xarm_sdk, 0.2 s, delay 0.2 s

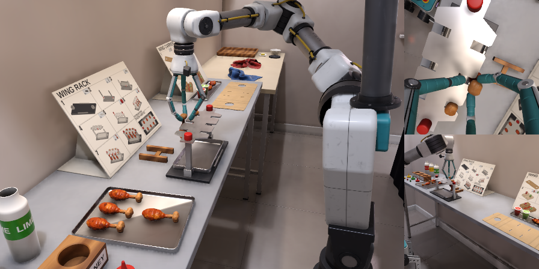R 539 -172 1003, 0 0 -100, 100 7 0, 24, tips 0 -18 198, 16 8 199, -17 8 199. Base. Camera 70 685 1399, 39 -82 -43, -90 -43 0
arm.set_servo_cartesian([538.9, -171.6, 1002.8, 179.9, -0.1, 93.8])
arm.set_gripper_position(118)
arm.move_thumb(0.0, -18.3, 198.0)
arm.move_index(16.4, 7.9, 198.7)
arm.move_middle(-17.2, 8.2, 198.9)
base.move(0.0, 0.0, 0.0)

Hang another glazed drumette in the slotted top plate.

arm.set_servo_cartesian([516.5, -176.2, 996.9, 180.0, 0.1, 93.8])
arm.set_gripper_position(107)
arm.move_thumb(0.0, -20.3, 199.0)
arm.move_index(14.5, 8.8, 198.7)
arm.move_middle(-15.1, 9.3, 198.9)
base.move(-0.1, -0.1, 0.0)
